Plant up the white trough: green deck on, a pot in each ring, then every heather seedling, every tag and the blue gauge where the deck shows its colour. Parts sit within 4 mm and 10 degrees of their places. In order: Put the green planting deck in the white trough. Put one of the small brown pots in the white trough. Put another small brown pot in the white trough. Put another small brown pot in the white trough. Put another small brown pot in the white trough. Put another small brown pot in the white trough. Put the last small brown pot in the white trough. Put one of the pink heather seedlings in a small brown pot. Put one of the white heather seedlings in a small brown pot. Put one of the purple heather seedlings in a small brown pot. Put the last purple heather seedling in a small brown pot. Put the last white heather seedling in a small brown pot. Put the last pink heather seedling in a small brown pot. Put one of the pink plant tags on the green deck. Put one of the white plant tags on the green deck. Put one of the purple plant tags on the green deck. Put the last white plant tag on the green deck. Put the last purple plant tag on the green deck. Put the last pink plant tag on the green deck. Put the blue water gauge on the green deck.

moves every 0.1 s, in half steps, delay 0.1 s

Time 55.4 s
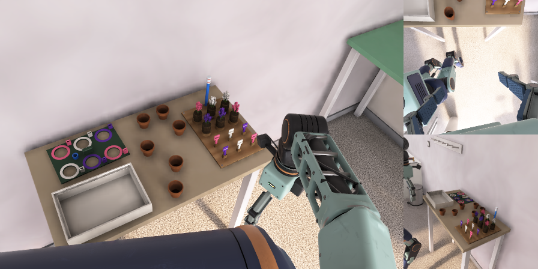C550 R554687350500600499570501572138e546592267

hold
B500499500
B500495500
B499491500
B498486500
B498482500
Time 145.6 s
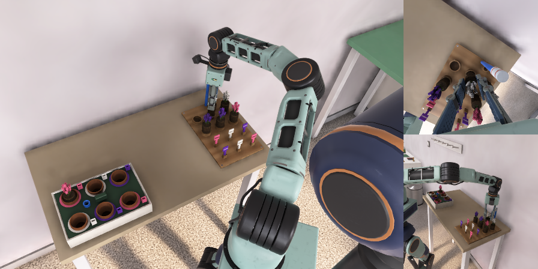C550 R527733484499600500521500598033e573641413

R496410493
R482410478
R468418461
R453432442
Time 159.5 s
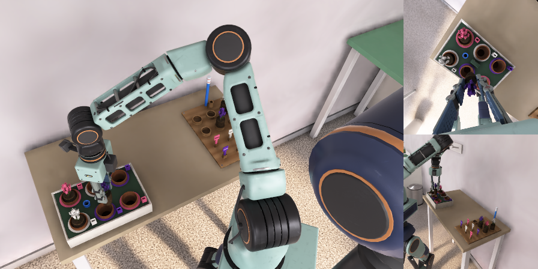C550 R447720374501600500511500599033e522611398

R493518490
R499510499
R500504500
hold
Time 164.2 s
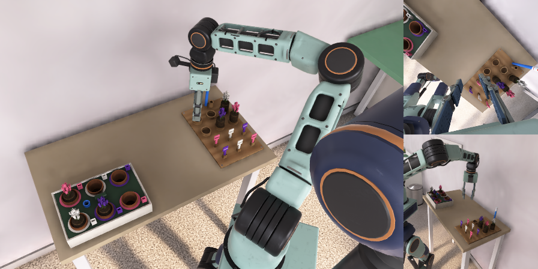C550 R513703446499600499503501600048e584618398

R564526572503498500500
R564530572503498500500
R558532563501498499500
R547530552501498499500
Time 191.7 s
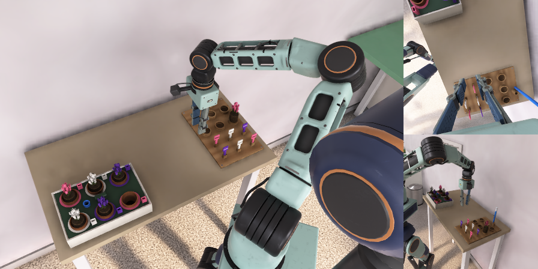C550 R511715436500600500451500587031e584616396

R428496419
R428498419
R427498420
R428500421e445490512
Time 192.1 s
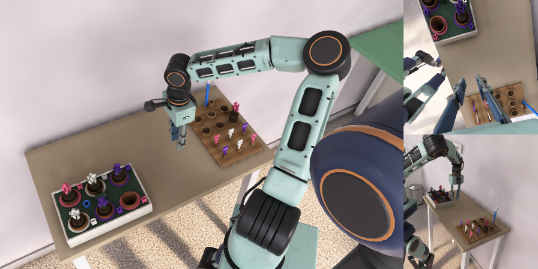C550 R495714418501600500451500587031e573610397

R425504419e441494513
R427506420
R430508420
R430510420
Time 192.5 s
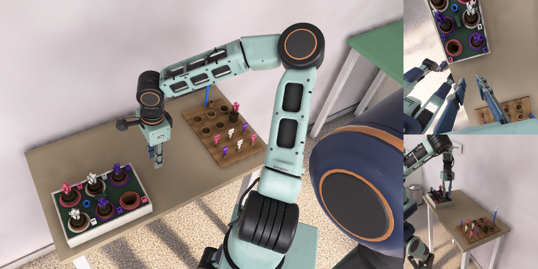C550 R479715400501600500451500587031e559607399

R436514428
R443516438
R458518452
R468522464
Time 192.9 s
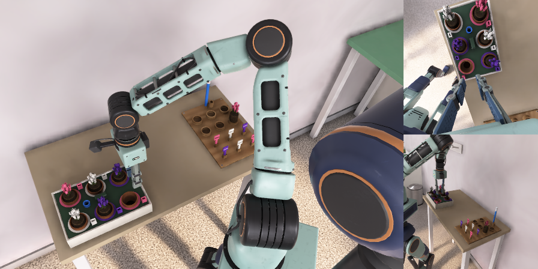C550 R465719384501600500451501587031e539607399

R482520481
R491518492
hold
hold
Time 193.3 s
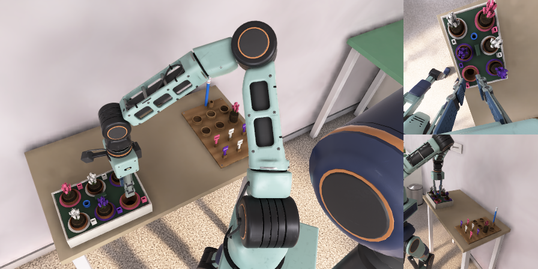C550 R462722381501600500451501587031e535609400

R500500500
hold
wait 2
R503490503
R509480508500502500517
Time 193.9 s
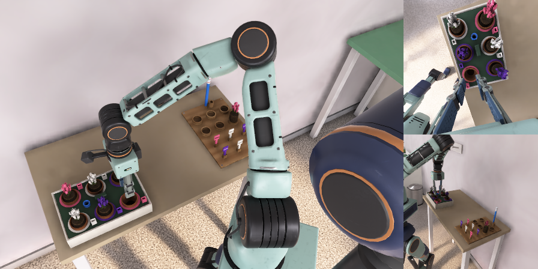C550 R462722381501600499451501587031e535609400

R523474525500508500500
R538472544500512500500
R554474562500518500500
R566476573500522500500
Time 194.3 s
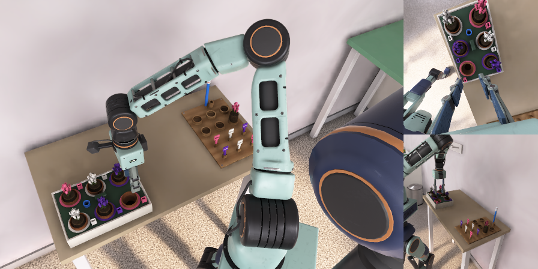C550 R467717387500600499455501589048e543606399

R570482577500524500500
R572484581500526500500
R572488581500526500500e566502488
R573490583501526499500e560504488
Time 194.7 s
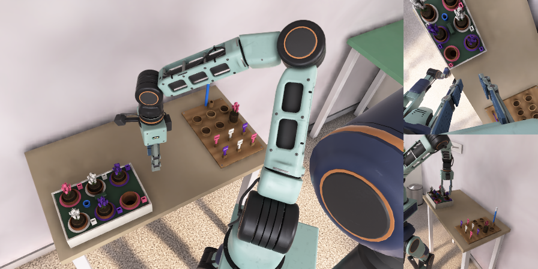C550 R484712405500600499475501597048e564604395

R575492584501526499500
R572492581501524499500
R572494581501524499500
R570496580501524499500
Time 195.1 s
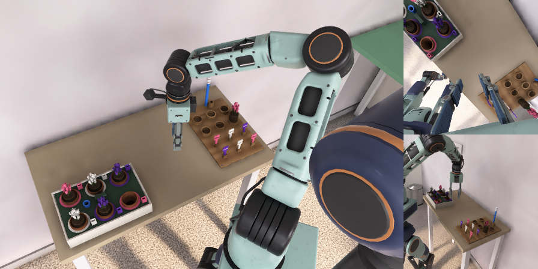C550 R498711421499600499491501600048e573605393

R572496581501526499500
R572496581501526499500
R575500581501526499500
R573502580500524500500
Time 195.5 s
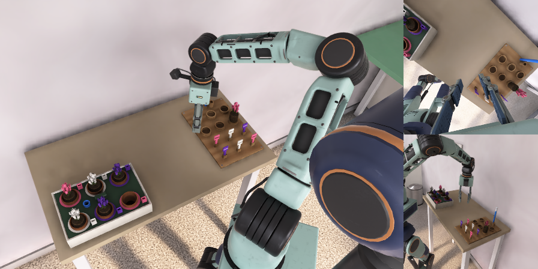C550 R514710439500600499511501599048e580608392

R570502580500524500500
R570504580501526499500
R570506577501526499500
R567508577503524500500
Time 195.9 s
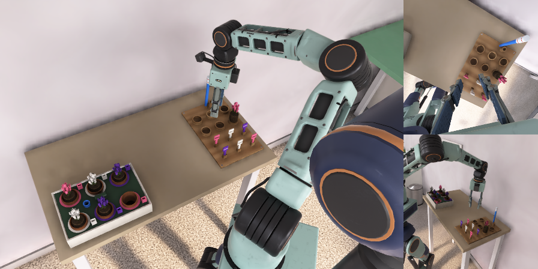C550 R530710457499600498530502595048e584614394

R563512570501520499500
R556516563501518499500
R542518548501516499500
R532520536503512497500
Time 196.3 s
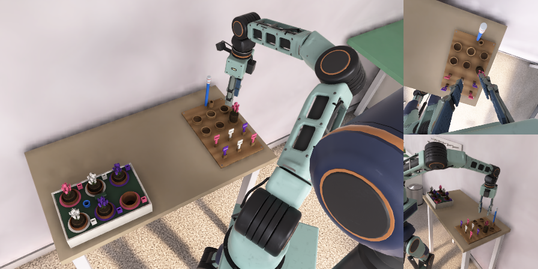C550 R545714474499600498547502588048e585623400

R518520522
R509518511503502500500
R503510503
hold
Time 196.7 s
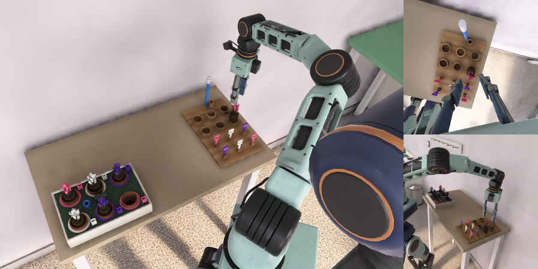C550 R549717478500600499550501587048e585626402

R497500500
hold
hold
hold
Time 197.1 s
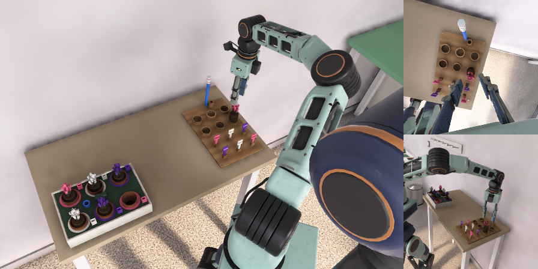C550 R549718478499600500550501587048e585626402

R501508499
R501518499499502499500
R501536499
R500548500
R501556499
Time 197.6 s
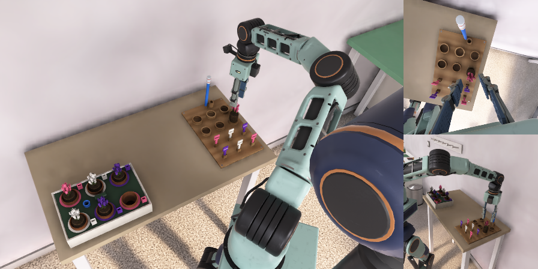C550 R549722478500600499551501586048e585627403

R500558500
R501548501
R501536501
R500526500
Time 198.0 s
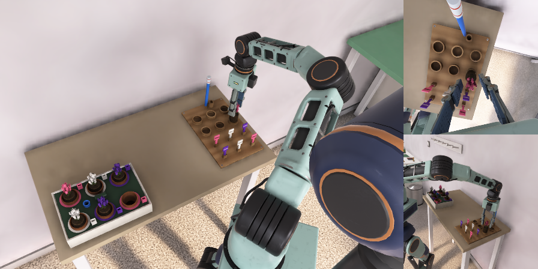C550 R549734478500600499551501586048e586633405

R499520499
R500512500
R500508500
hold
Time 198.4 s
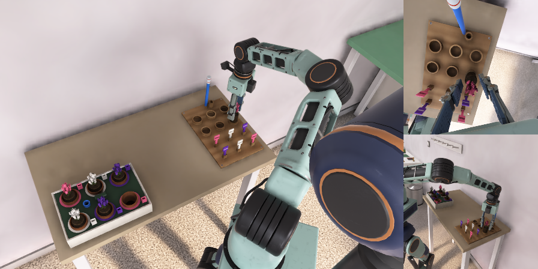C550 R549738477500600499551501586048e586636406

hold
R500500500500500500485
hold
hold
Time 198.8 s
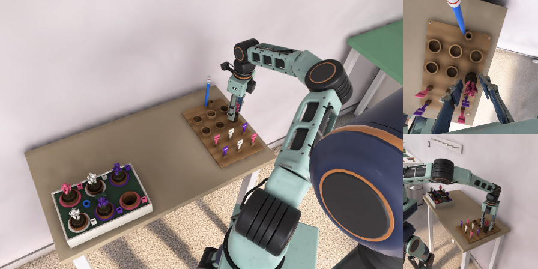C550 R549739477500600499551501586045e586636406

hold
hold
hold
R500492500
R500482500
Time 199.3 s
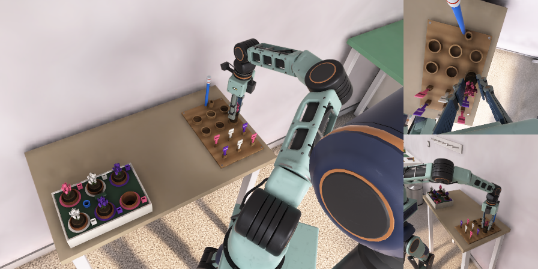C550 R549739477500600499551501586033e586636406

R499476501
R499476501
R500480500
R500486500
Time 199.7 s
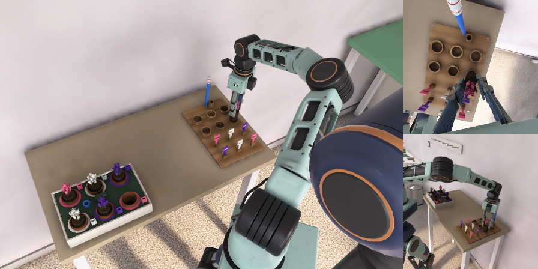C550 R549734478500600499551501586033e586634405

hold
hold
hold
R499490499
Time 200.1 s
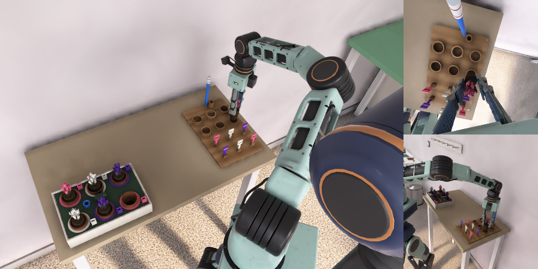C550 R549733478500600499551501586033e586633405

R494478495501498501500
R482468478501492501500
R466462460500488500500
R447462442499482499500
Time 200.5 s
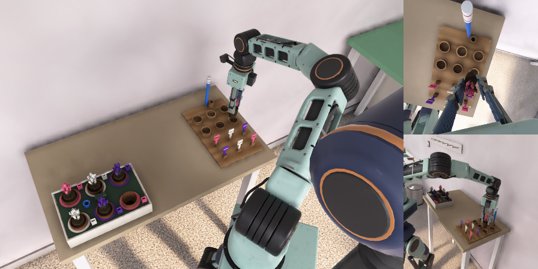C550 R545726473500600500546500589033e586627402

R436466428499478499500
R428472421499476501500
R430478420499476501500
R428482419499474501500
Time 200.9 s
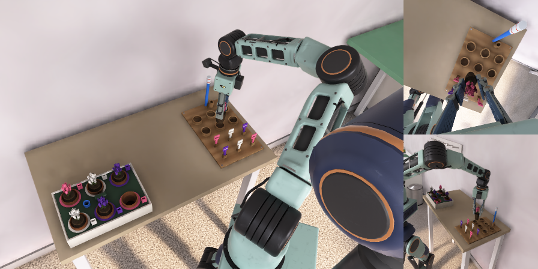C550 R530720457500600500530500595033e585618397

R425484419499474501500
R427486420497474500500
R425488419497474500500
R425490419500474500500
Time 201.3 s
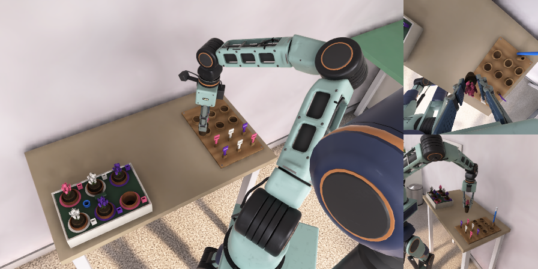C550 R516717441500600500513500599033e582613395

R425492419500474500500
R428494419499476501500
R427496417499476501500
R424496417497474500500
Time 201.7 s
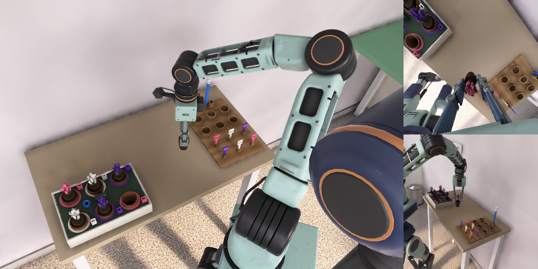C550 R500715423500600500494500600033e574608394

R424498417497474500500
R425500419499474501500
R428504416499474501500
R427506417499474501500
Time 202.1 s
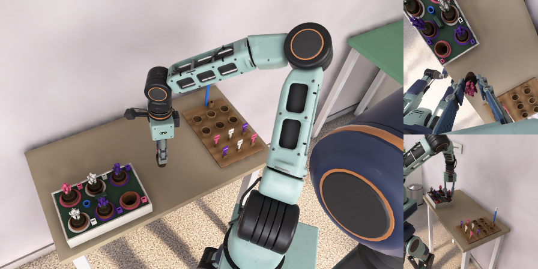C550 R483715405501600500474500597033e562606397

R428508421499476501500
R437510430499478501500
R444514437499480501500
R456518450500486500500
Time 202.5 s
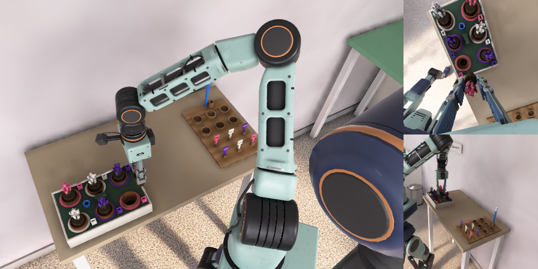C550 R468717388500600500457500590033e547606399

R466520463500490500500
R481520479499492501500
R493518490
hold
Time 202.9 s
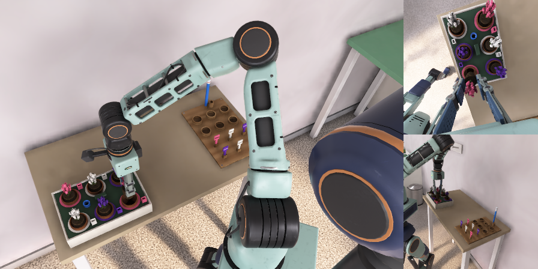C550 R462722381501600500450501587033e536610401

hold
hold
hold
hold
R500508500
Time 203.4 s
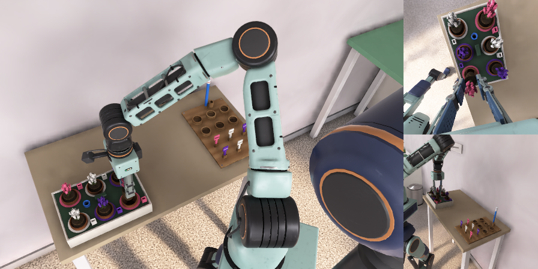C550 R462722381500600500450500587033e536610401

R501518501
R501524501
R501526501
R500532500
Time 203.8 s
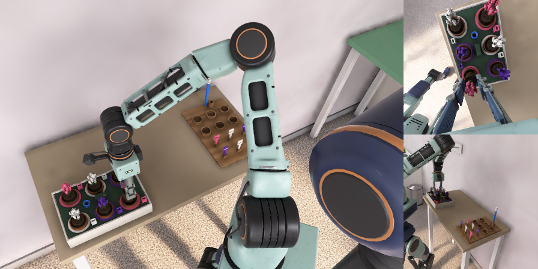C550 R462726381500600499450501587033e535611402

R499536499
R500532500
R500522500
R500514500
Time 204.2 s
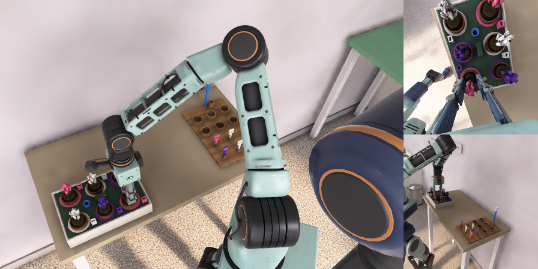C550 R462733381500600499450501587033e532614404

R500510500500500500509
hold
hold
hold
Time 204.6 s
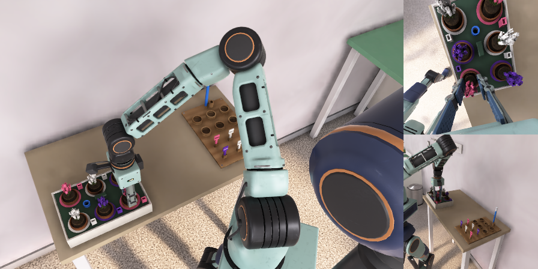C550 R462735381500600499450501587041e531616404

hold
hold
R500492500
R500480500
R500460500
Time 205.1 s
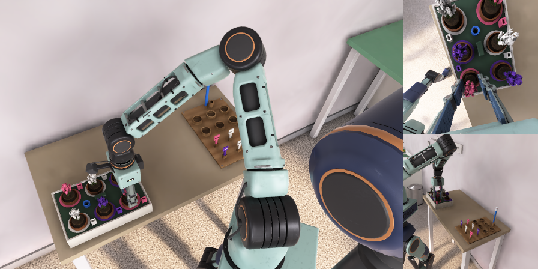C550 R462735381500600499450501587042e531615404

R500440500
R503424503
R509414508499500499478
R525420523
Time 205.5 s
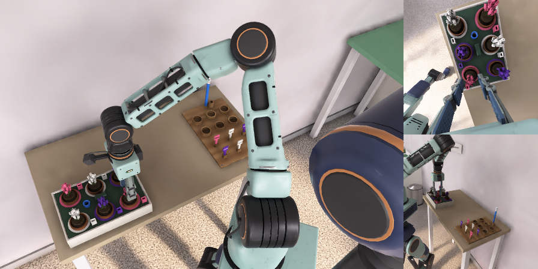C550 R462722382500600500450500587042e536609401

R541434538
R557452554
R568470564500498500500
R574484573e585508495
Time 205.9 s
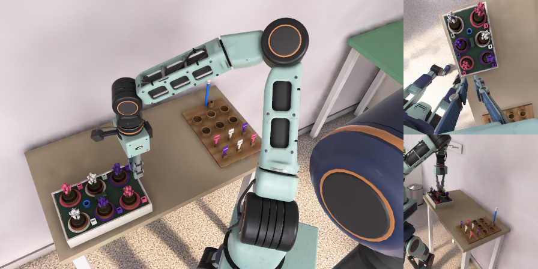C550 R471707389500600499450501587020e551604396

R576496571e576516498
R574506573e571518495
R576510571e563518494
R574516570e558520494
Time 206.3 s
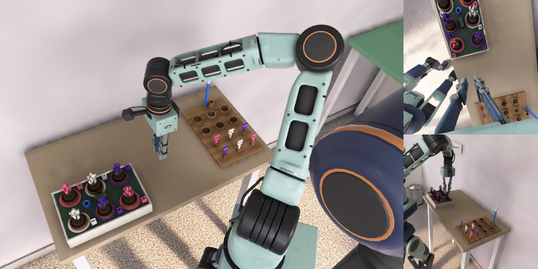C550 R487706405500600499449501586020e569606395

R573520571e552522494
R571526570e548526496
R574528570501498499500e547528497
R571530567
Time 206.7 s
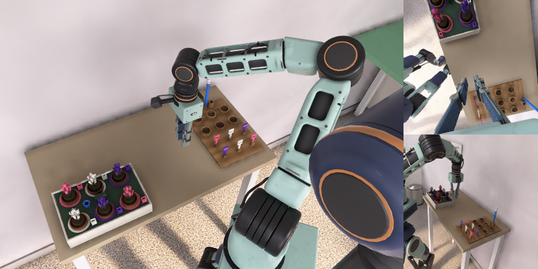C550 R503710420499600499449501586020e582612394

R570534566
R568538564
R564540560
R554540554
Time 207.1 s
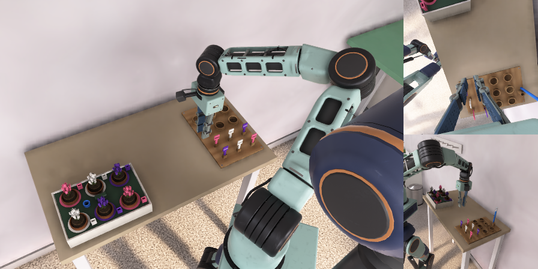C550 R519717435499600498449501586020e590619394

R545538545
R536538534
R525534523
R513526512
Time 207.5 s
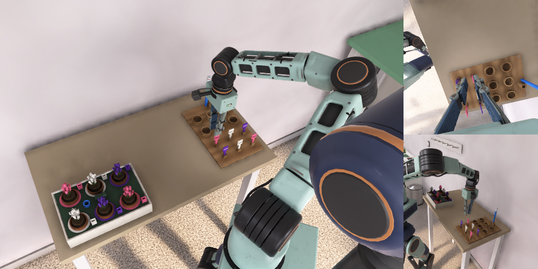C550 R529726445499600498449501586020e594626396

R504518504
R501508501
R500502500
hold
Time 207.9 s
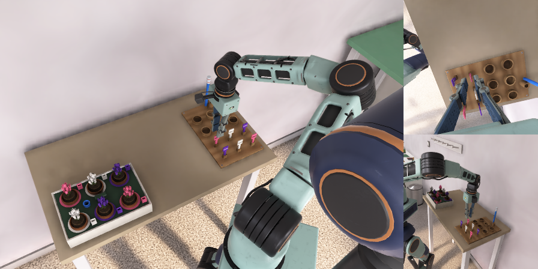C550 R531731446500600499449501586020e595628397

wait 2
R500508500
R500516500
R501524499
R503528500503498500500
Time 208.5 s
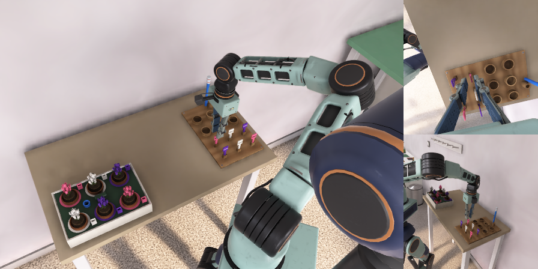C550 R531732446500600499449501586020e595629397

R500526500
R500520500500500500500
R500514500
R500510500
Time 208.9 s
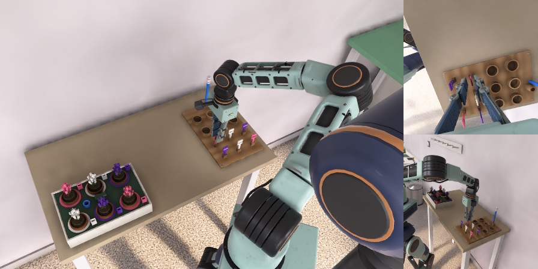C550 R531738446500600500448500585020e595631399

hold
hold
R500500500500500500480
hold
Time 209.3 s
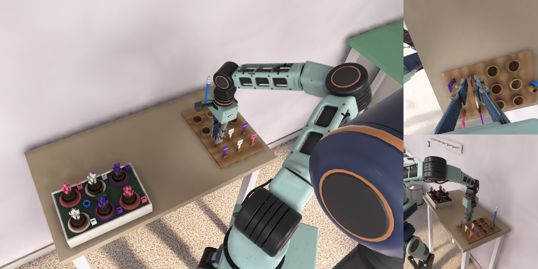C550 R531739446500600500448500586020e595632399

hold
hold
hold
hold
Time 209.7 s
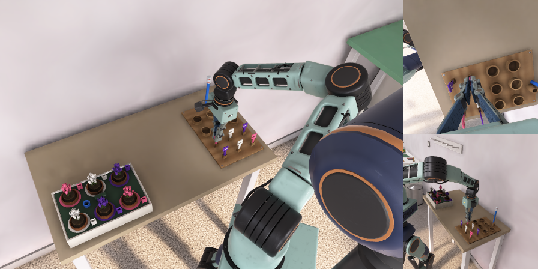C550 R531739446500600500448500586004e595632399

hold
hold
R500490500
R500478500
R500460500
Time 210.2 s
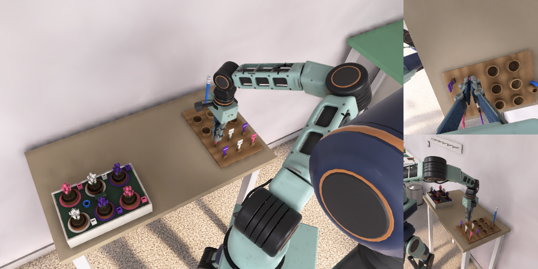C550 R531738446500600500448500586003e595632399

R496448499
R478436488
R455430477e483466492
R435432467
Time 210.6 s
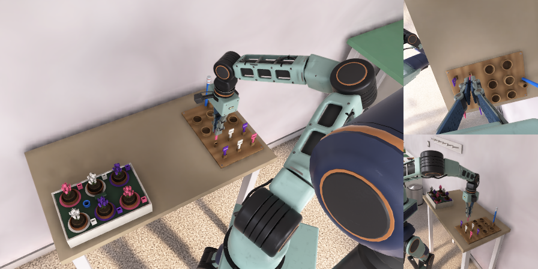C550 R529727445499600500448500586003e594625396

R422438460
R414444457
R414452457
R411456455499502501500
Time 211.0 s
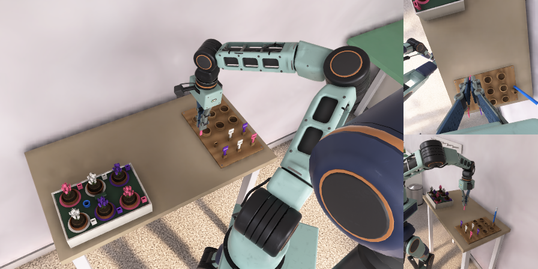C550 R511712436500600500448500586003e583616397

R408460452
R409464453
R407466453
R407470453
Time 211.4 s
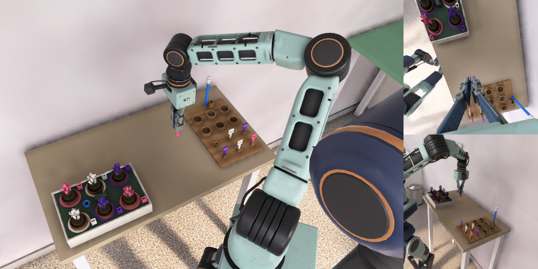C550 R493704427500600500449500586003e573612398

R407474450
R404478450
R404482450
R404486450
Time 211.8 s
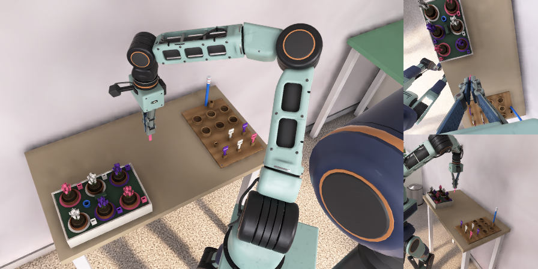C550 R473698417501600500449500586003e556609400

R404490450
R402496449499502501500
R404502450
R405512452
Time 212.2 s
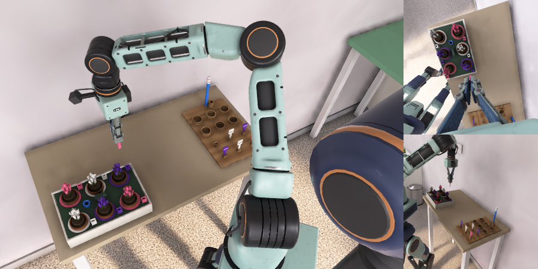C550 R449696404501600499450501586003e531611401

R408522452
R414538454
R424554461
R444566472
